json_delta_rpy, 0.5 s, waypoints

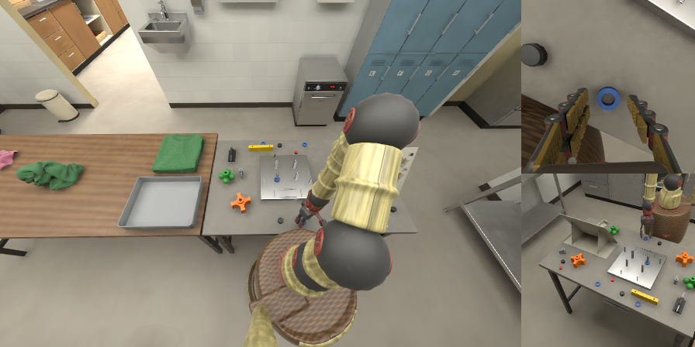R 232 -160 838, 0 0 -100, 17 -98 0, 54. Base. Camera 38 164 1740, 51 -20 -84, -37 -93 0

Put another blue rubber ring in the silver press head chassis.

{"arm": {"position": {"x": -0.9, "y": -1.0, "z": -16.5}, "rotation": {"roll": 0.2, "pitch": -0.2, "yaw": 0.3}, "grip": 0.18}}
